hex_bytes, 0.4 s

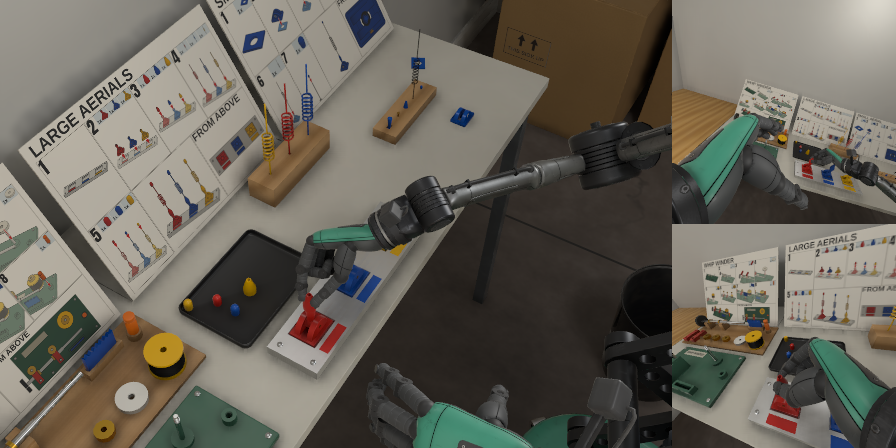R -40 984 710, -39 70 -60, -86 -4 52, 0, tips 16 37 124, 16 58 125, 7 44 65, -10 41 58, -22 41 52. L 100 709 403, -5 57 82, 98 17 -6, 96, tips 15 12 123, 21 -106 124, 4 -106 125, -13 -107 122, -28 -104 102. Base. Camera 1081, 0 76 65, 100 0 0

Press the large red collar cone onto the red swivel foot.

7C480183C800800800FF880080080080080080080180E7F680281F7EB7F880C7F5800800800800800800000800800800800800800800800800800800800800800800800800800
